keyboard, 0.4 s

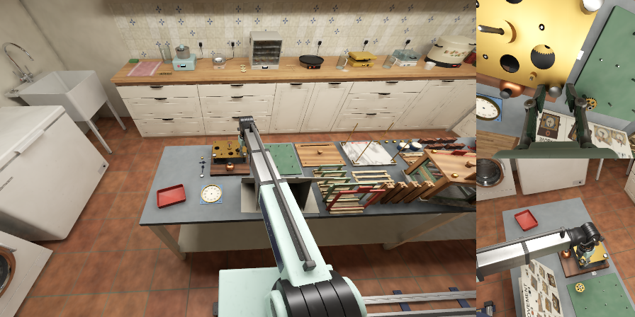R 42 791 769, 0 100 0, 92 0 40, 37. Base. Head -2 48. Camera 900, 0 74 67, 100 0 0

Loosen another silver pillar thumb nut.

> f1 x37
